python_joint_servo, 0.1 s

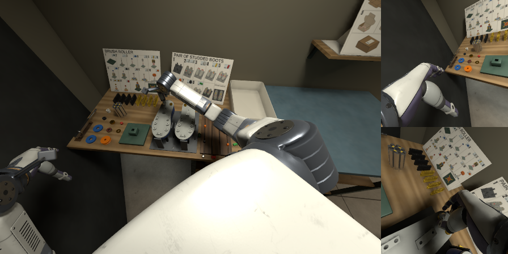R joints 37 29 -26 87 20 -78 33, 659 -285 133, 0 1 -100, 98 -21 0, 15, tips 14 26 125, 15 68 126, 6 44 74, -10 40 66, -22 39 59. L joints 19 18 -10 135 12 -102 28, 497 197 253, 18 -9 -98, -98 -8 -18, 96, tips 15 12 123, 21 -106 124, 4 -106 125, -13 -107 122, -28 -104 102. Torso joints 818. Base. Head -40 54. Camera 106 -46 671, 45 -37 -81, -64 -77 0
right.servo_j([0.637, 0.507, -0.453, 1.516, 0.356, -1.358, 0.582])
right.gripper.move(0.015)
right.move_thumb(0.014, 0.026, 0.125)
right.move_index(0.015, 0.068, 0.126)
right.move_middle(0.006, 0.044, 0.074)
right.move_ring(-0.010, 0.040, 0.066)
right.move_little(-0.022, 0.039, 0.059)
left.servo_j([0.329, 0.315, -0.175, 2.353, 0.213, -1.784, 0.480])
left.gripper.move(0.096)
left.move_thumb(0.015, 0.012, 0.123)
left.move_index(0.021, -0.106, 0.124)
left.move_middle(0.004, -0.106, 0.125)
left.move_ring(-0.013, -0.107, 0.122)
left.move_little(-0.028, -0.104, 0.102)
torso.move(0.818)
base.move(0.000, 0.000, 0.000)
head.move(-0.689, 0.948)

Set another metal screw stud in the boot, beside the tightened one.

right.servo_j([0.645, 0.525, -0.436, 1.566, 0.386, -1.397, 0.569])
right.move_index(0.015, 0.068, 0.125)
right.move_little(-0.021, 0.039, 0.059)
left.servo_j([0.329, 0.315, -0.175, 2.354, 0.212, -1.784, 0.481])
